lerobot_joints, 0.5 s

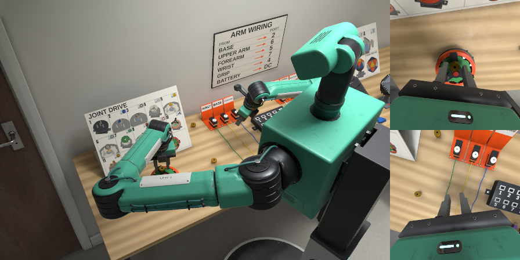R joints 39 51 -57 130 -136 91 57, 472 -216 942, 32 3 -95, 15 -99 2, 23. L joints 75 44 -95 106 -105 78 -150, 543 197 912, 1 -1 -100, -56 -83 0, 36. Torso joints 721. Base. Camera -191 769 1996, 50 -52 -69, -72 -70 1
{"right_j1.pos": 38.8, "right_j2.pos": 51.4, "right_j3.pos": -57.2, "right_j4.pos": 130.3, "right_j5.pos": -136.3, "right_j6.pos": 91.2, "right_j7.pos": 56.8, "right_grip.pos": 21, "left_j1.pos": 74.9, "left_j2.pos": 44.1, "left_j3.pos": -94.7, "left_j4.pos": 106.0, "left_j5.pos": -105.4, "left_j6.pos": 77.9, "left_j7.pos": -149.9, "left_grip.pos": 32, "t1.pos": 720.6, "forward.pos": 0.0, "left.pos": 0.0, "turn_left.pos": 0.0}

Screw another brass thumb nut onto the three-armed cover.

{"right_j1.pos": 48.5, "right_j2.pos": 36.5, "right_j3.pos": -71.3, "right_j4.pos": 120.9, "right_j5.pos": -132.3, "right_j6.pos": 95.7, "right_j7.pos": 22.6, "right_grip.pos": 40, "left_j1.pos": 75.8, "left_j2.pos": 55.4, "left_j3.pos": -92.3, "left_j4.pos": 112.5, "left_j5.pos": -108.6, "left_j6.pos": 79.5, "left_j7.pos": -130.6, "left_grip.pos": 32, "t1.pos": 720.6, "forward.pos": 0.0, "left.pos": -0.1, "turn_left.pos": 0.0}
